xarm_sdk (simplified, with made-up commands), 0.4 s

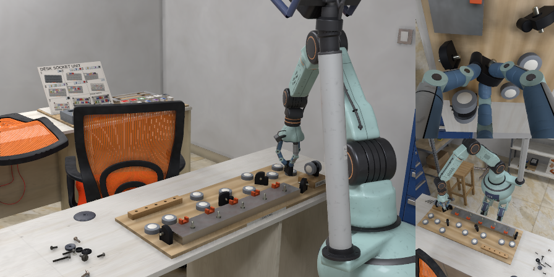R 420 -261 114, 1 0 -100, 90 -44 1, 15, tips 0 -14 146, 13 7 146, -14 8 146. Base. Camera -651 1129 748, 71 -64 -30, -67 -75 2
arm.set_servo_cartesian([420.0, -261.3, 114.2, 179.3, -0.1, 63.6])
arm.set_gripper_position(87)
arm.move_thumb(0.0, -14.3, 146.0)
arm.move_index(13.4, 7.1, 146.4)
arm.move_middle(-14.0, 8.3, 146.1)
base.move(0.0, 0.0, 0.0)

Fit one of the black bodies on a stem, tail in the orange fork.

arm.set_servo_cartesian([386.6, -193.7, 127.6, 179.7, -0.2, 82.7])
arm.set_gripper_position(1)
arm.move_thumb(0.0, -10.7, 144.3)
arm.move_index(7.6, 3.8, 143.7)
arm.move_middle(-8.7, 5.5, 143.3)
base.move(-0.1, 0.0, 0.0)
